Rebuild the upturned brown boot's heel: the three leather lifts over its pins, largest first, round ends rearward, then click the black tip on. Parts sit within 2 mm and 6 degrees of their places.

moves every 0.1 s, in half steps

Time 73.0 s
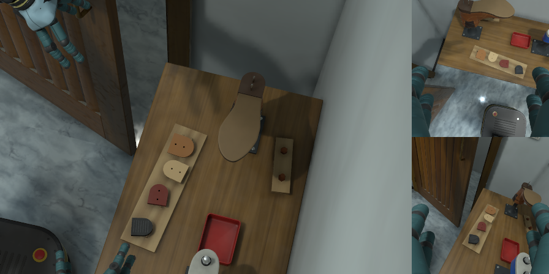C564 R458824339505536593596474505112t519434631i519566631m481566631r481434631e386836283 L442795449557582498499498400112t519566631i519434631m481434631r481566631e368782505

R498498499 L496498499
B503499498
B512495493
L501500498 B523489487
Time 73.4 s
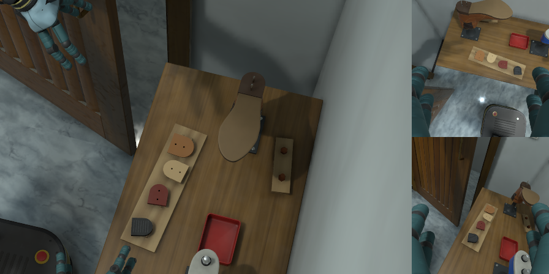C564 R459823337506536593596474504112t519434631i519566631m481566631r481434631e387836282 L444795447557582497498498400112t519566631i519434631m481434631r481566631e371782503

R505504491 B533484482
B541480477
B548477473
B551475471
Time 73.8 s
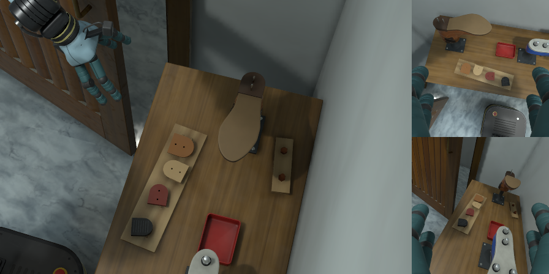C564 R472824314513536592597474497112t519434631i519566631m481566631r481434631e394836267 L466795425556583493490498400112t519566631i519434631m481434631r481566631e394782489

B550475471
B547476473
B542479476
B535483480
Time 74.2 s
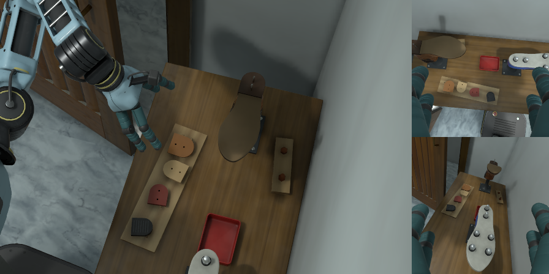C564 R484824289520536591596474489112t519434631i519566631m481566631r481434631e402836248 L487795401555583489483499402112t519566631i519434631m481434631r481566631e419781470

B525488486
B514494492
hold
hold
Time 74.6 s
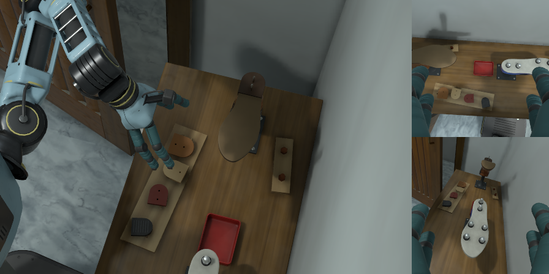C564 R486824283522536591596474487112t519434631i519566631m481566631r481434631e405836242 L491795394555583488481499402112t519566631i519434631m481434631r481566631e428781463

hold
hold
hold
hold
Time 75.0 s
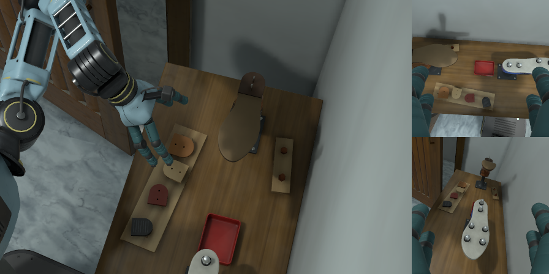C564 R486824284522536591596474487112t519434631i519566631m481566631r481434631e405836242 L491795395555583488480498402112t519566631i519434631m481434631r481566631e428782463

hold
hold
hold
hold
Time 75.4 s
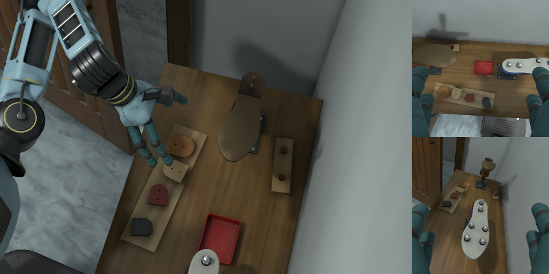C564 R486824284522536591596474487112t519434631i519566631m481566631r481434631e405836242 L491795395555582488481498402112t519566631i519434631m481434631r481566631e428782463

hold
hold
hold
hold
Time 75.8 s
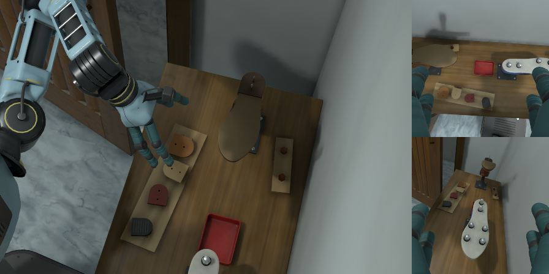C564 R486824284522536591596474487112t519434631i519566631m481566631r481434631e405836242 L491795395555583488481498402112t519566631i519434631m481434631r481566631e428782463

L494500497498500502500
L493504491495500505500
L490512481490502513500e510496497
L484518468483504522500e515492494
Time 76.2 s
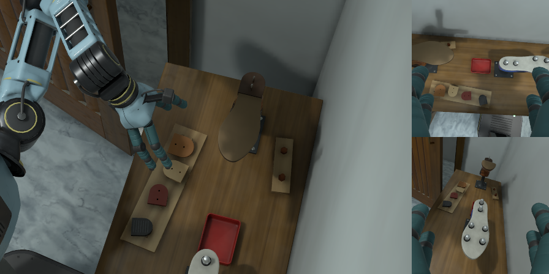C564 R486824284522536591596474487112t519434631i519566631m481566631r481434631e405836242 L490796393552584485480495402112t519566631i519434631m481434631r481566631e429782463

L476524452475504533500e521492495
L466526439466502544500e525492493
L457526428458502555500e531496492
L448522417451498566500e536496491
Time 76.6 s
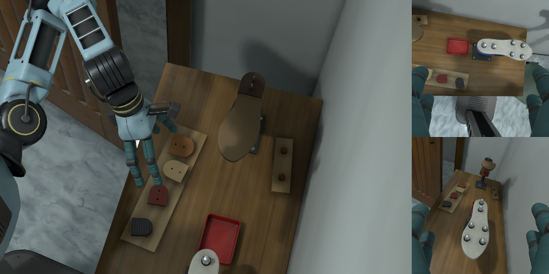C564 R486824284522536591596474487112t519434631i519566631m481566631r481434631e405836242 L485801383530590468483472405112t519566631i519434631m481434631r481566631e433780462

L442512408445494580500e540496489
L438496401439490593500e544498488
L441476397434484606500e548506486
L451452399430476618500e550516486
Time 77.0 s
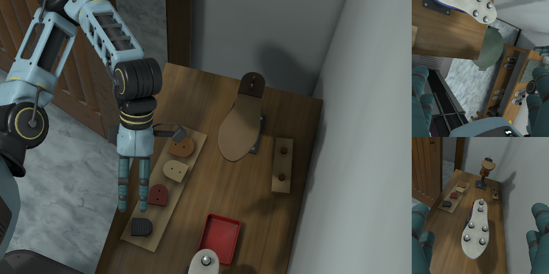C564 R486824284522536591596474487112t519434631i519566631m481566631r481434631e405836242 L475800367489580441511442419112t519566631i519434631m481434631r481566631e439780460

L472426404428468632500e550522486
L503406416428462646500e550532486
L547392434429456660500e548538486
L598390458431450672500e542550489
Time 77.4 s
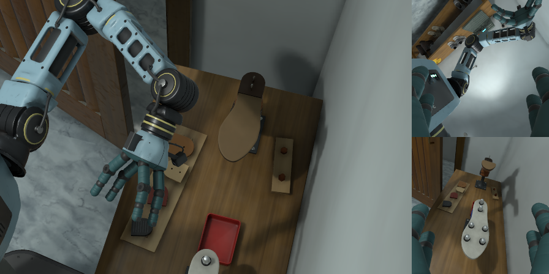C564 R486824284522536591596474487112t519434631i519566631m481566631r481434631e405836242 L475785353460529413571450451112t519566631i519434631m481434631r481566631e447783458

Re504498501 L651400488429448684500e536560491
Re502500500 L688416515423450700500e523586495
L698436544413458715500e504624499
L678460570407476720500e480648501
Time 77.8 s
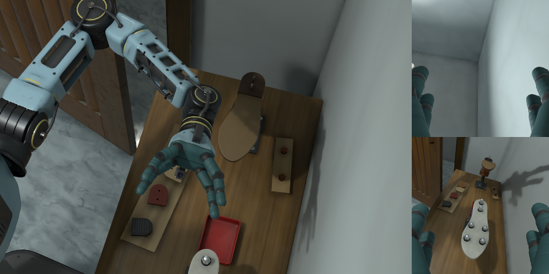C564 R486824284522536591596474487112t519434631i519566631m481566631r481434631e405836242 L503769354492459409592533477112t519566631i519434631m481434631r481566631e451795457

L640482587402500707500e460648501
L595498589401522683500e452630496
L563514573404536661500e455610488
L545538538431536642500e458598482
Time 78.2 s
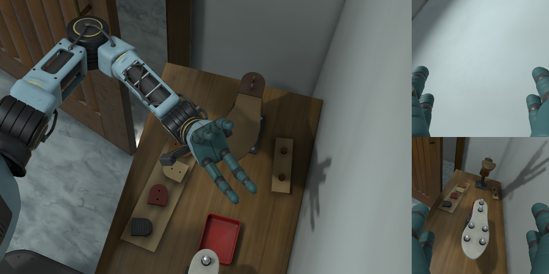C564 R486824284522536591596474487112t519434631i519566631m481566631r481434631e405836242 L521767368543435437526576440112t519566631i519434631m481434631r481566631e445815457

L532562504477526614500e462584481
L520580488523514584500e466568481
L511592493555506560500e470552484
L508604515568498549500e470542486
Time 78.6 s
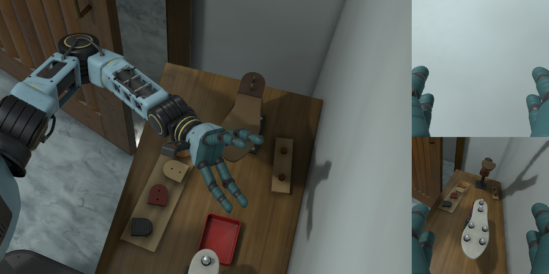C564 R486824284522536591596474487112t519434631i519566631m481566631r481434631e405836242 L525780367562467429484583447112t519566631i519434631m481434631r481566631e439827454

L503612537573494546500e471538488
L495618556572492548500e471534488
L486620575566488551500e469530490
L474624593554486562500e463528491
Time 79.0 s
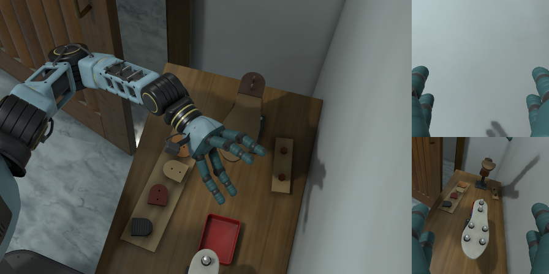C564 R486824284522536591596474487112t519434631i519566631m481566631r481434631e405836242 L525800375568511427463590479112t519566631i519434631m481434631r481566631e434833452

L451634613532484579500e442528492
L423634623501482599500e416526495
L403622620476478606500e398516497
L393598609462474602500e391502500
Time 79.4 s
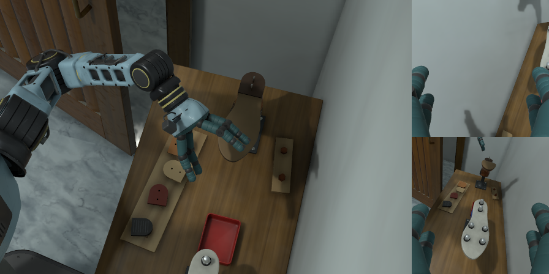C564 R486824284522536591596474487112t519434631i519566631m481566631r481434631e405836242 L514821394560544433426562474112t519566631i519434631m481434631r481566631e422838451

L393574593460472592500e395490500
L399552579463474580500e405484500
L411536567469476567500e419478499
L422524554475480555500e434478499
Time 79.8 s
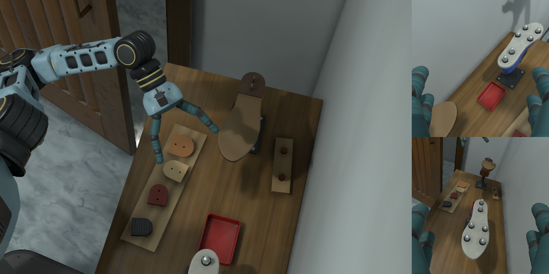C564 R486824284522536591596474487112t519434631i519566631m481566631r481434631e405836242 L498830407548553431413520455112t519566631i519434631m481434631r481566631e406837450

L436514542480484544500e447478501
L452508530486488530500e462482501
L469504518491492519500
L483500508
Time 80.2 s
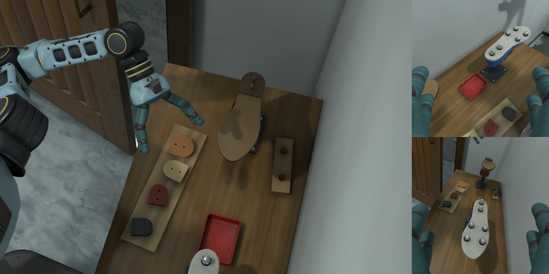C564 R486824284522536591596474487112t519434631i519566631m481566631r481434631e405836242 L491831412544555429415502448112t519566631i519434631m481434631r481566631e398834450

hold
L496500501500500502500
hold
hold
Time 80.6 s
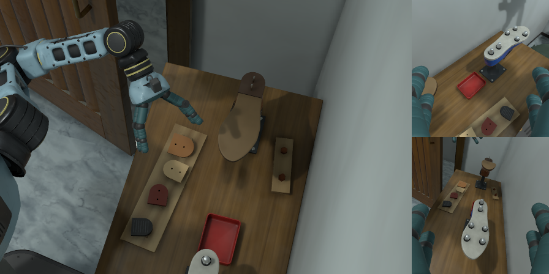C564 R486824284522536591596474487112t519434631i519566631m481566631r481434631e405836242 L491832412544556429415500448112t519566631i519434631m481434631r481566631e398834450

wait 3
L496498497
L494496497
hold
hold
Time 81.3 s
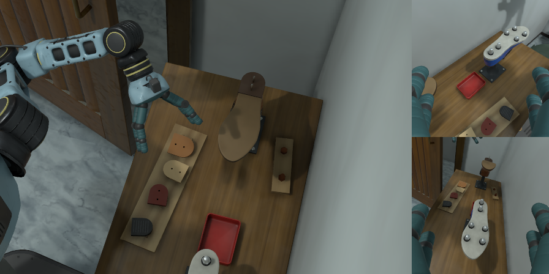C564 R486824284522536591596474487112t519434631i519566631m481566631r481434631e405836242 L490831412543556429415500448112t519566631i519434631m481434631r481566631e398834450

hold
hold
Le509516491
Le523540475
Le539562461
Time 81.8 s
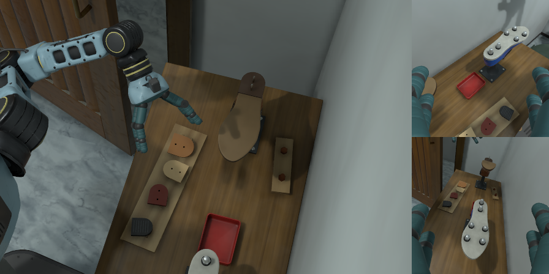C564 R486824284522536591596474487112t519434631i519566631m481566631r481434631e405836242 L490831412544556429415500448112t519566631i519434631m481434631r481566631e399836448

Le551572450
Le560574443
Le566570440
Le557554449
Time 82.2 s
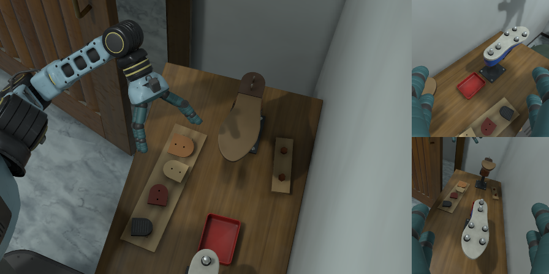C564 R486824284522536591596474487112t519434631i519566631m481566631r481434631e405836242 L490831412544556429415500448112t519566631i519434631m481434631r481566631e407848440

hold
hold
hold
hold
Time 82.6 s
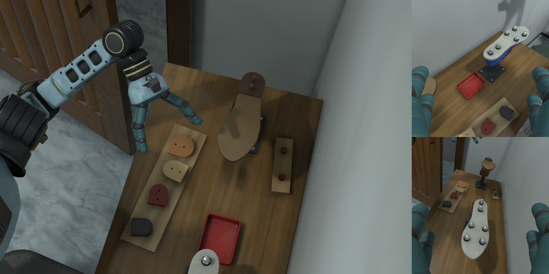C564 R486824284522536591596474487112t519434631i519566631m481566631r481434631e405836242 L490831412543556429415500448112t519566631i519434631m481434631r481566631e411852436

hold
hold
L500526512502506500500t500492500i500508500m500508500r500492500e483488510
L503554525504512503500t500488500i500512500m500512500r500488500e476484515
L507586539507522505500t500489500i500512500m500512500r500488500e473470533
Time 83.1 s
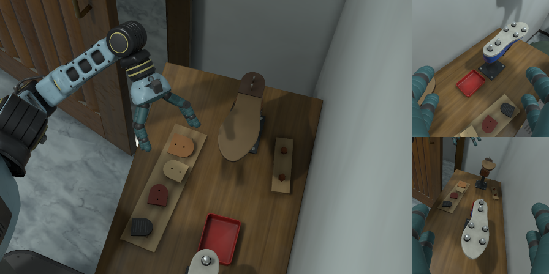C564 R486824284522536591596474487112t519434631i519566631m481566631r481434631e405836242 L491836414540557428413500451098t519557631i519442631m481442631r481558631e410851437

L510608550511532506500t500489500i500511500m500511500r500489500e486462545
L511622558515540506500t500496501i500506501m500506501r500494501
L510630560517544506500t500482500i500527500m500527500r500473500e521454553
L510632560519546507500t500497500i500506500m500506500r500494500e533450553
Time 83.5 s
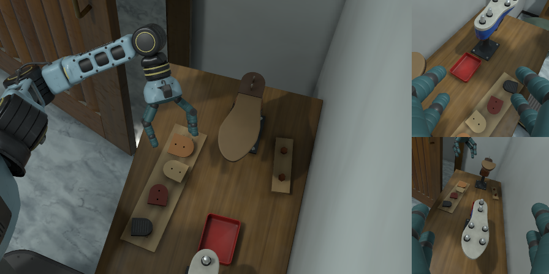C564 R486824284522536591596474487112t519434631i519566631m481566631r481434631e405836242 L493855422522563426404500471068t519543632i519459633m481459633r481541633e409845444

L510632560522546505500t500481499i500528497m500528497r500472497e546454548
L508632560522546503500t500506499i500490499m500490499r500510499
L508632560522546501500t500507499
L507632557522546499500
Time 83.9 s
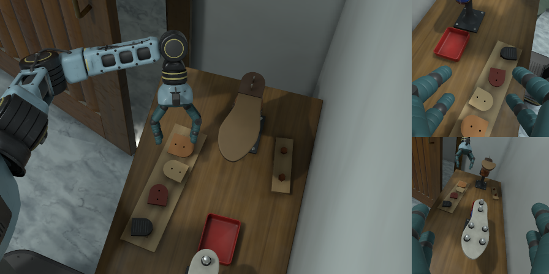C564 R486824284522536591596474487112t519434631i519566631m481566631r481434631e405836242 L494877432502570429400500497072t519545631i519457632m481457632r481543632e417839450

L507632555522546499500i500492499m500492499r500508499
L505630553523546497500
L504626549521544497500
L501610538519538496500
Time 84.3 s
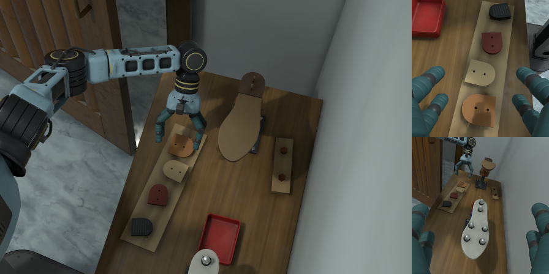C564 R486824284522536591596474487112t519434631i519566631m481566631r481434631e405836242 L495898440486577438402500521079t519548631i519452631m481452631r481548631e430837451

L499588526517530496500
L498556514
hold
L498510502504504499500
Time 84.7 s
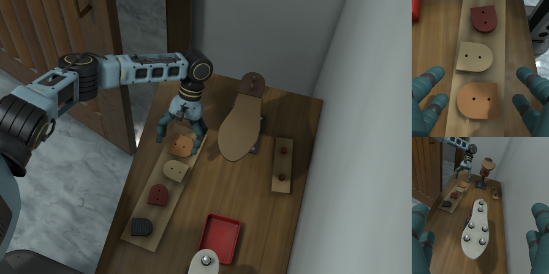C564 R486824284522536591596474487112t519434631i519566631m481566631r481434631e405836242 L495907442481580444405500531079t519548631i519452631m481452631r481548631e437837448

hold
hold
hold
L501504496509500495500t500499500i500501500m500501500r500499500
L501510494517502492500t500493500i500510500m500510500r500490500
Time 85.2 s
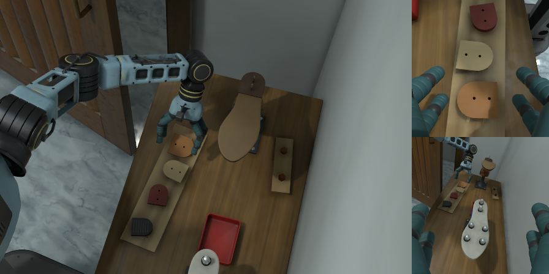C564 R486824284522536591596474487112t519434631i519566631m481566631r481434631e405836242 L495908443481581445405500532079t519548631i519452631m481452631r481548631e437837448

L501522492525502491500t500499500i500501500m500501500r500499500
L501530490527502491500i500500499m500500499r500500499
L501536492523502493500t500502500i500497500m500497500r500503500
L501538494515502494500
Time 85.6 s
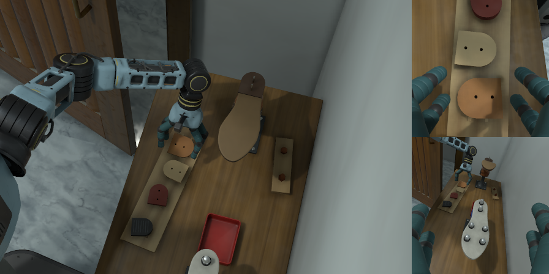C564 R486824284522536591596474487112t519434631i519566631m481566631r481434631e405836242 L496912442484589457406499533075t519546631i519455631m481455631r481545631e434838449

L500532498
L498526500504500497500
hold
hold
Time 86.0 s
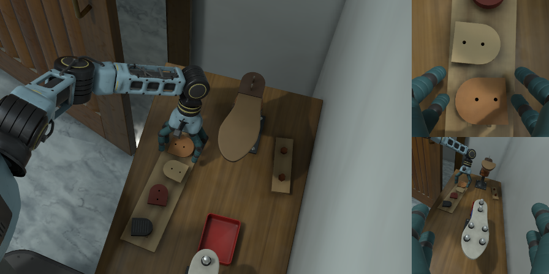C564 R486824284522536591596474487112t519434631i519566631m481566631r481434631e405836242 L496917442486591460406500534076t519546631i519454631m481454631r481546631e434839447

hold
L498500498
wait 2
Lt500495500i500505500m500505500r500495500
hold
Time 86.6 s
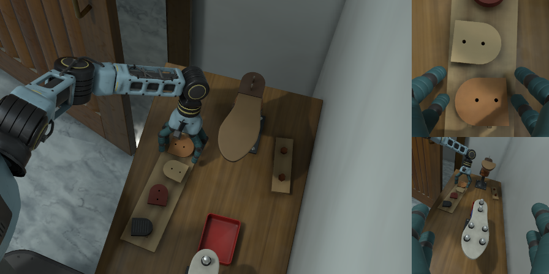C564 R486824284522536591596474487112t519434631i519566631m481566631r481434631e405836242 L496918441486591460406500533074t519545631i519454631m481454631r481546631e434839447

Lt500495500
Lt500495500i500505500m500505500r500495500
Lt500495500i500505500m500505500r500495500
Lt500495500i500505500m500505500r500495500
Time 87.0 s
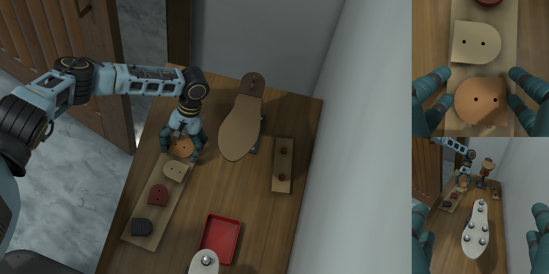C564 R486824284522536591596474487112t519434631i519566631m481566631r481434631e405836242 L496918441486591460406500533062t519538631i519460631m481460631r481540631e434839447

Lt500495500i500505500m500505500r500495500
Lt500495500i500505500m500499500r500501500
Lt500495500i500505500m500499500r500501500
Lt500495500i500505500
